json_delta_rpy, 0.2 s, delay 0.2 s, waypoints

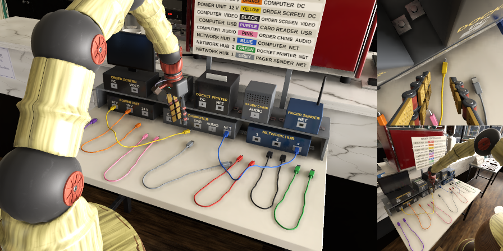R 677 350 75, 19 -1 -98, -6 -100 0, 36. Base. Camera -83 -434 682, 62 60 -51, 71 -70 3

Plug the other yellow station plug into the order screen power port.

{"arm": {"position": {"x": 4.1, "y": -11.4, "z": -7.2}, "rotation": {"roll": -0.5, "pitch": 0.0, "yaw": -0.2}}, "base": {"forward": -0.1, "left": -0.1, "turn_left": 0.0}}
